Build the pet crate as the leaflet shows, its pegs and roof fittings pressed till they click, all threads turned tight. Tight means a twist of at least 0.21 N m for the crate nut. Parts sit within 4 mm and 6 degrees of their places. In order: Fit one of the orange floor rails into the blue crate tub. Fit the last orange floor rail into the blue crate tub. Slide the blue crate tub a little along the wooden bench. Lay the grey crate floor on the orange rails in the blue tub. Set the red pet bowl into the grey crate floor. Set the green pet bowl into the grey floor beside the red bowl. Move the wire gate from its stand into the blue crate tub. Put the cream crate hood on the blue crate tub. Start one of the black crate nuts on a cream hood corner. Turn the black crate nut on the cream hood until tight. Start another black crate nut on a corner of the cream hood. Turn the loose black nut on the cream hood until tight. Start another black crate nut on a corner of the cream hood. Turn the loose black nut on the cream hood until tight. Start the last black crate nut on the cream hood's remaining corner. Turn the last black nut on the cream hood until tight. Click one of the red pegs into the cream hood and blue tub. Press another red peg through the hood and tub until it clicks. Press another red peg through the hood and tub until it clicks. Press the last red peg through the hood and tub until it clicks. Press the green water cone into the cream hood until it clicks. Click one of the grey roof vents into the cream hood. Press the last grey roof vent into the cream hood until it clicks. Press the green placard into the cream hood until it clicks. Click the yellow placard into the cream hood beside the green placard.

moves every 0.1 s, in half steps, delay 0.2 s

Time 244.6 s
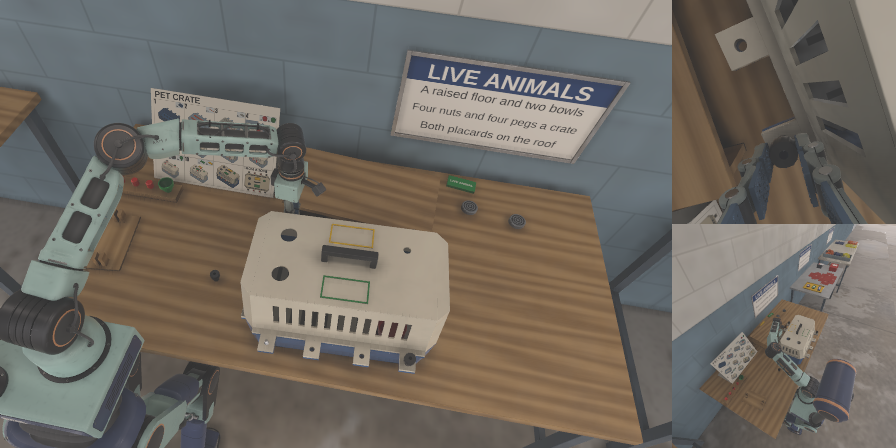C554 R484750441499600501455501410026e400668419

R500500500498606500500e494528513
R500500498498606500500
R498500498498606500500
R498502498498604500500
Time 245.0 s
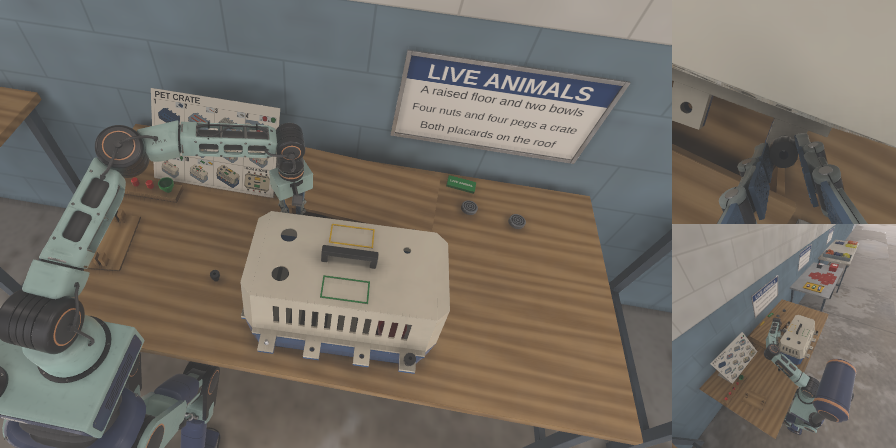C554 R484750441500600501404500471026e398673421

R498502498498608500500e500522508
R498502498498608500500
R498502498498600500500
R498502500500570500500e497516507
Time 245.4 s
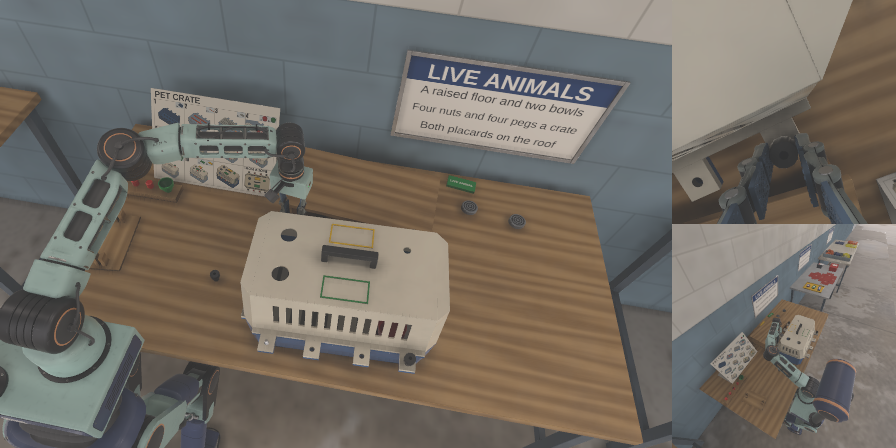C554 R484750441500600500412500548026e398676422

R498502500500536500500
hold
hold
R498502500500506500510
